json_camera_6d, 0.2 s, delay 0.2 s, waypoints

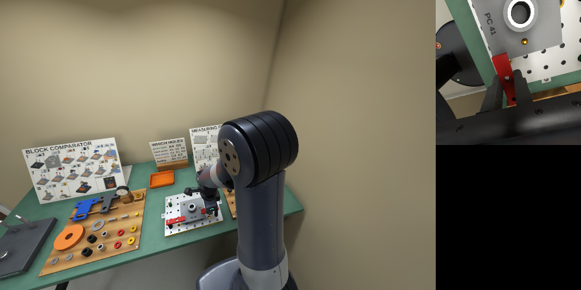R -37 295 666, 0 79 62, -26 -60 76, 19. Base. Camera 706, 0 -79 -61
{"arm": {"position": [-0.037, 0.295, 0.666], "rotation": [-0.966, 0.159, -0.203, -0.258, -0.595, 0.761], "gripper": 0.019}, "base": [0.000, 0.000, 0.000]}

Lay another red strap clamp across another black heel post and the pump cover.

{"arm": {"position": [-0.038, 0.299, 0.670], "rotation": [-0.966, 0.160, -0.203, -0.258, -0.595, 0.761], "gripper": 0.000}, "base": [0.001, 0.000, 0.000]}
